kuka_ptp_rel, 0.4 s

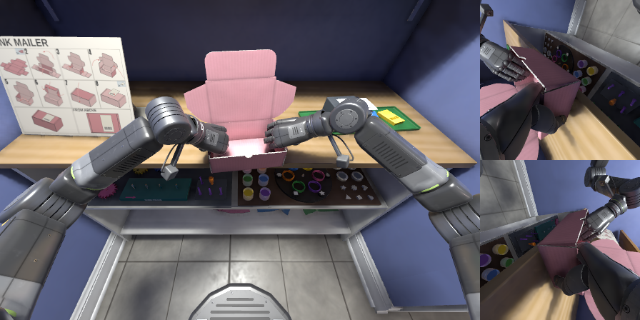R joints 68 44 -51 101 86 -61 -74, 567 -117 876, 62 15 -77, -26 97 -2, 5, tips 13 37 123, 21 57 124, 4 57 124, -12 55 121, -27 60 109. L joints 71 33 -55 112 54 -81 -44, 547 92 876, 64 25 -73, -1 95 32, 4, tips 13 -37 124, 18 -58 125, 4 -55 124, -12 -50 121, -27 -54 108. Torso joints 187. Base. Head 0 40. Camera 154 0 1267, 66 0 -75, 0 -100 0

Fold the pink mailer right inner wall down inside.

R: PTP_REL {A1 0.03, A2 0.24, A3 0.68, A4 0.16, A5 1.01, A6 0.01, A7 -0.09}
R: GRIP(0.0)
R: SET_thumb({thumb_x -0.9, thumb_y -1.4, thumb_z 0.3})
R: SET_index({index_x -0.3, index_y 1.1, index_z 0.6})
R: SET_little({little_x -0.1, little_y 0.9, little_z 0.0})
L: PTP_REL {A1 -0.07, A2 0.09, A3 0.00, A4 0.26, A5 -0.07, A6 -0.04, A7 0.14}
L: GRIP(0.0)
